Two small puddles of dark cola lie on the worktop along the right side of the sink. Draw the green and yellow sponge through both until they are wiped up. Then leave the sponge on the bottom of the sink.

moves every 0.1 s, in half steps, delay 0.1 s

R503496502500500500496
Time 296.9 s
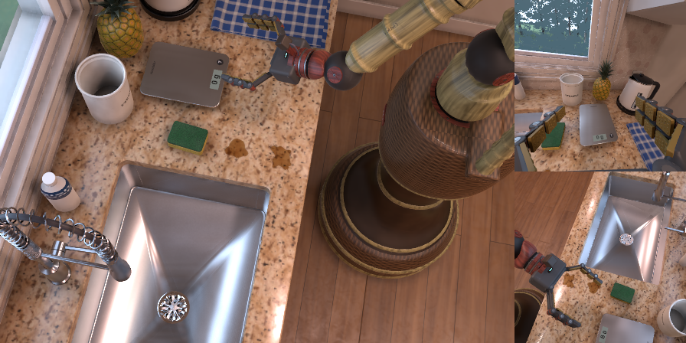C569 R506815444418540542536479591132e633712435

R499504497498500499500
R494514490495500497485
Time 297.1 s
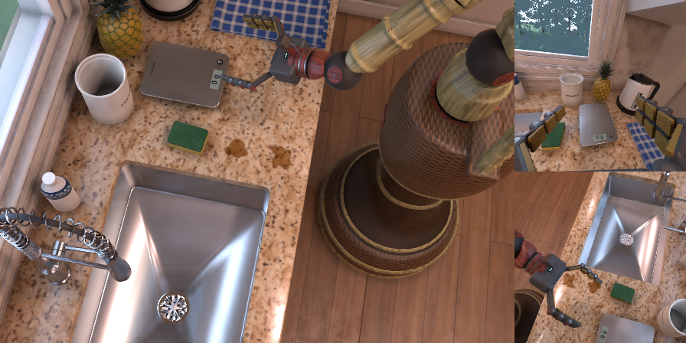C569 R506815444419540541536479591132e633712435

R486532476492500493500
R477548464490498490477
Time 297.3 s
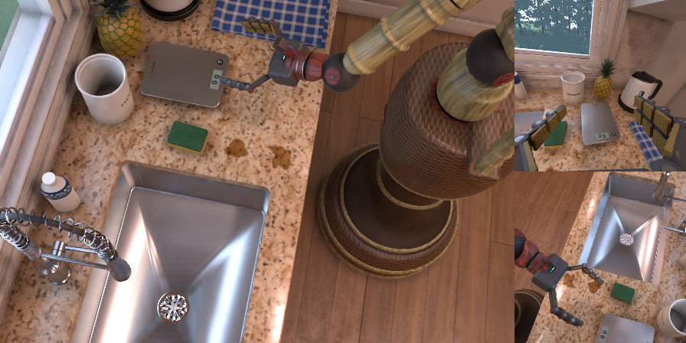C569 R505817443419542541536480591128e631713434

R470562456486498488500
R467570449483498486485
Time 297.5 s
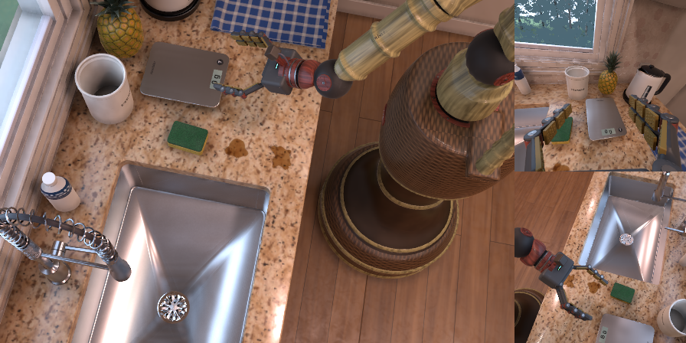C569 R501824438421548538535483592109e626714432

R469576446481498485500
R468578447483496486493
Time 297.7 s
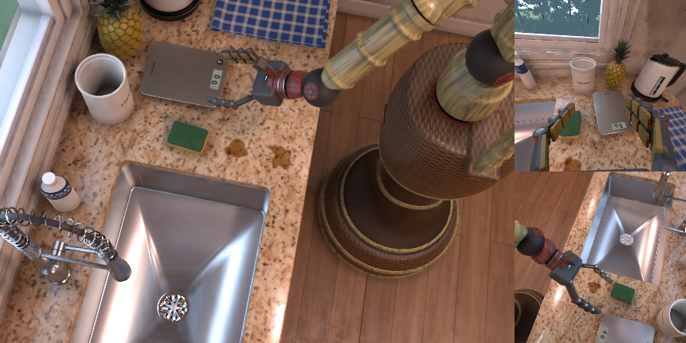C569 R497833432424555535534487593099e619717430

R468578450483496486500
R470580451483498486500
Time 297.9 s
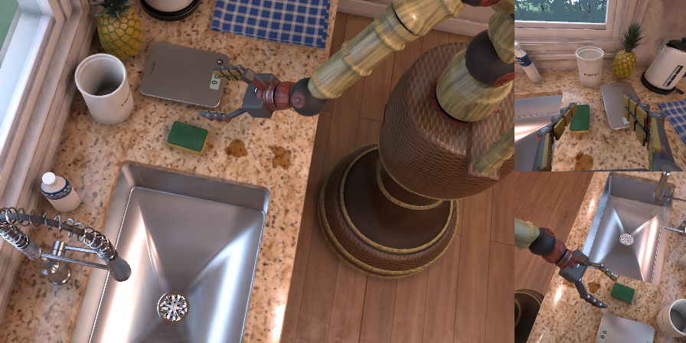C569 R493842426427561531532491594095e612720427

R473576455485498487500
R477568459487496490500
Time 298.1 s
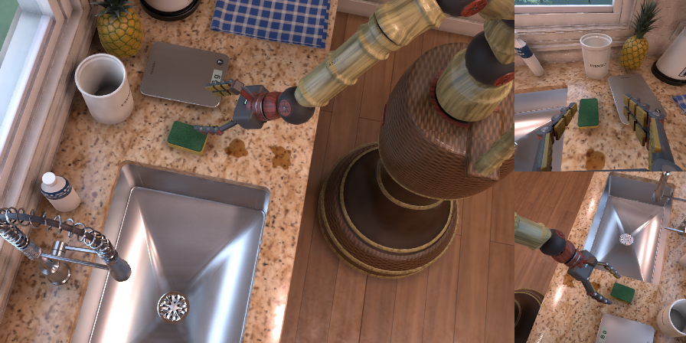C569 R489851421430567527532495595095e605724425

R484550471491498492500
R492532482494498494500
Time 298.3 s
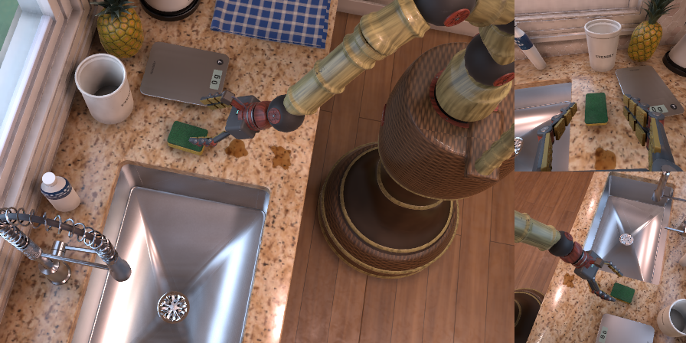C569 R487859416433570523531498595095e599728422

R496514491495498497500
hold
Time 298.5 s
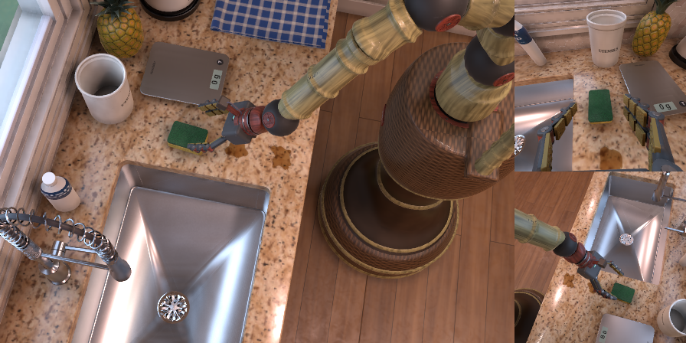C569 R485862414434572522530499595095e596731421

hold
hold
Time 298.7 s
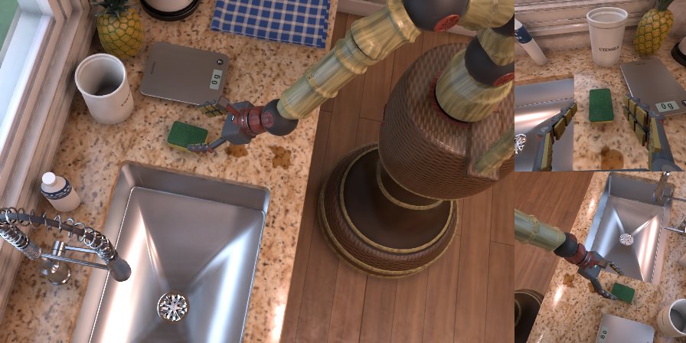C569 R485862414434572521530500595095e595731421

hold
R502498501
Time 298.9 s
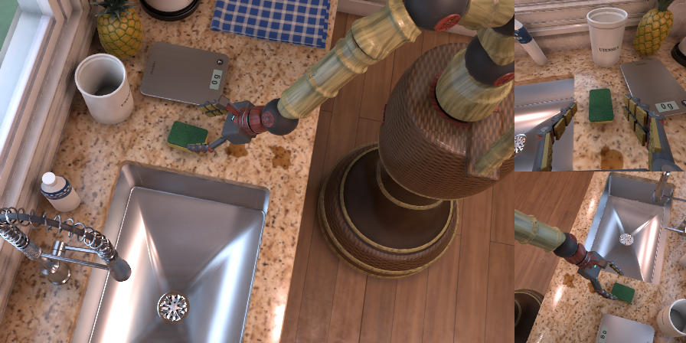C569 R485862414434572521530500595095e595731421

hold
R505494503
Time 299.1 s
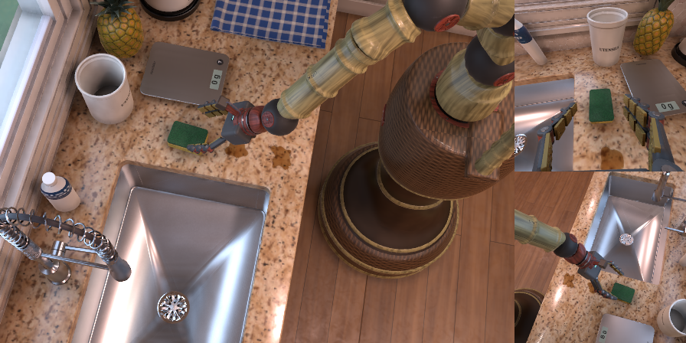C569 R485862414434572521530500595095e595731421

hold
hold
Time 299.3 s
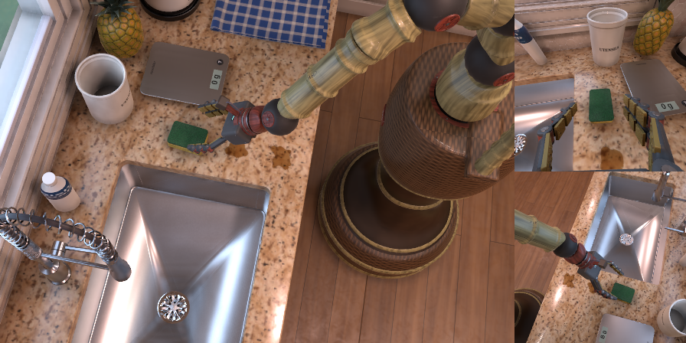C569 R485862414434572521530500595095e595731421

hold
R501500503
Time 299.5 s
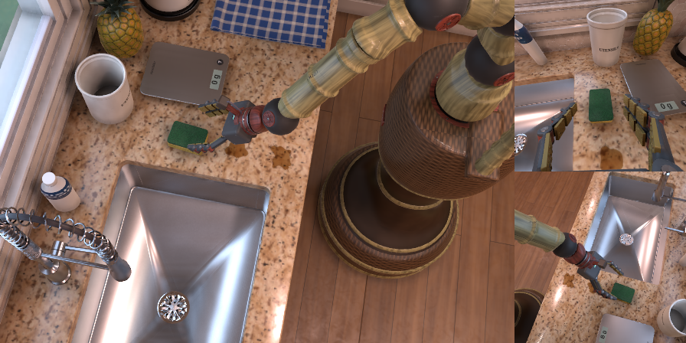C569 R486862414434572521530500595095e595731422

R495508504
R490518506500498500500
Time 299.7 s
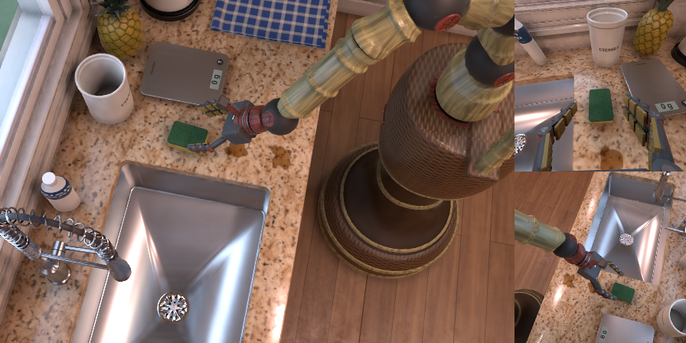C569 R485862415434572521530500595095e595731421

R482534508
R476546510499498502500
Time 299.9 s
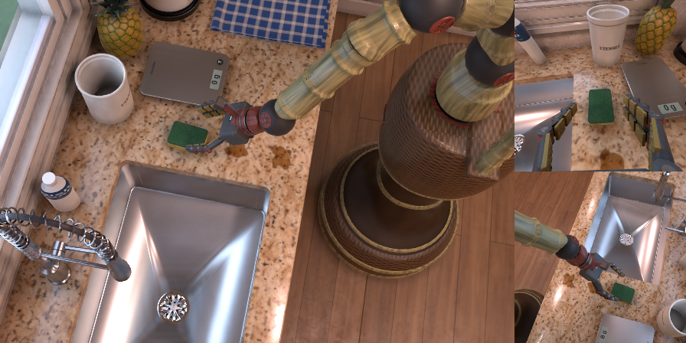C569 R484865415434572520529500596095e593733421

R478548511
R483540509
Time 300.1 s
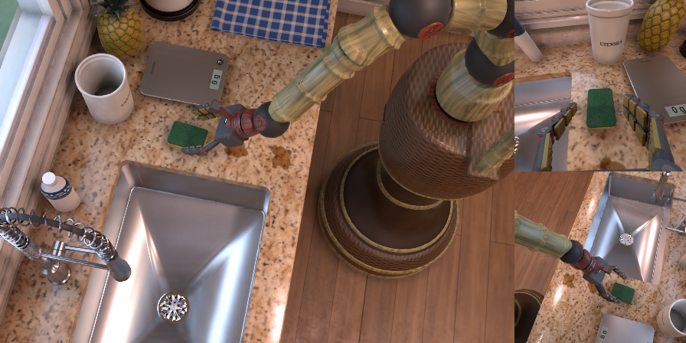C569 R480871416434572520529500596095e590737421

R490530506
R495520504
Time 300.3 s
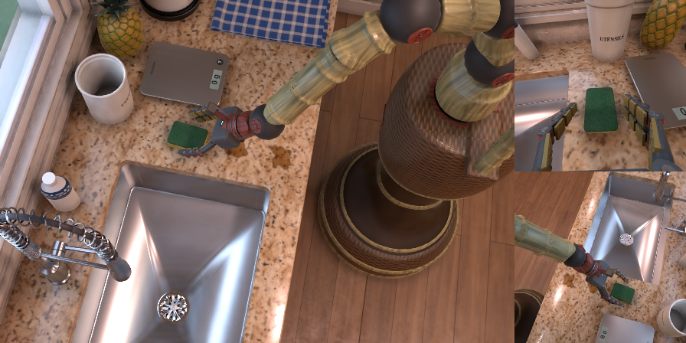C569 R479876417434572520529500596095e587741421

R498510503500498500500
hold
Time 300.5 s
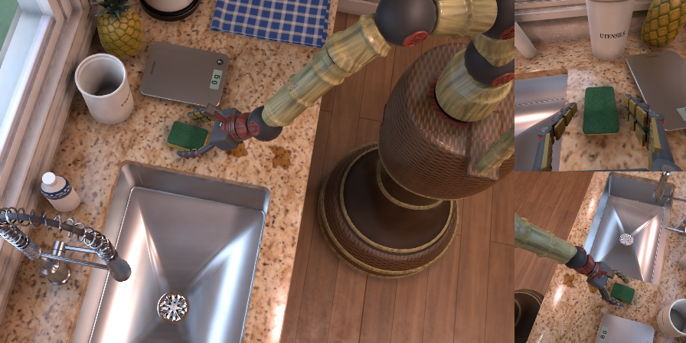C569 R478878417433572520529500596095e585744421

hold
R503496502500500500460
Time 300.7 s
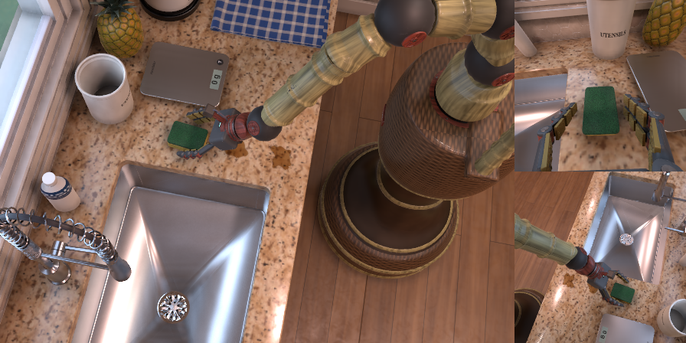C569 R478878417433572519528500596095e585744421

R503496502500500500460
R503496502500500500460
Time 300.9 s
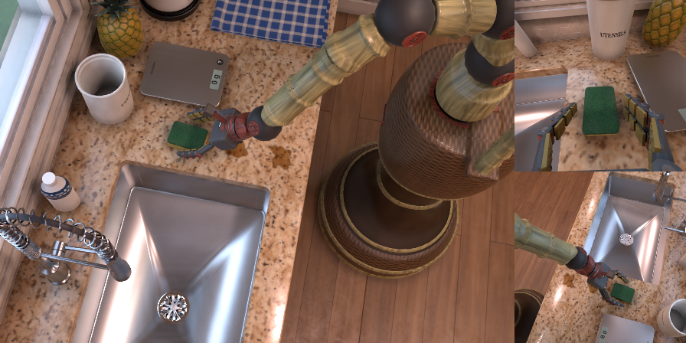C569 R478878417434572519528500596095e585744421

hold
R503496502499500502460
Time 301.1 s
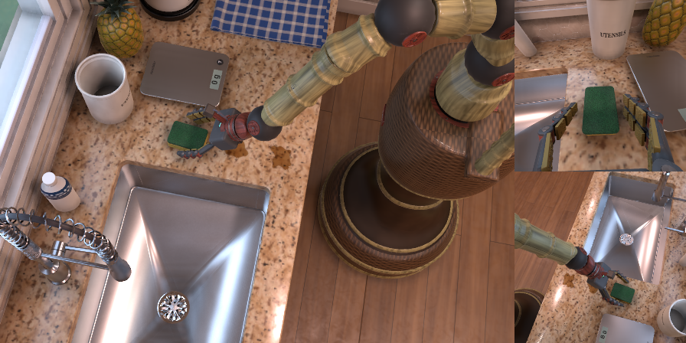C569 R478878417434572519528500596091e585744421

R503496502499500502460
R502496501500500500465
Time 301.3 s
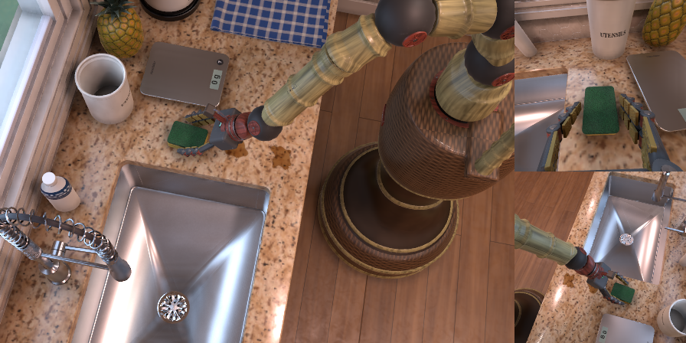C569 R478878417433572519528500596075e585744421

R502496501
hold
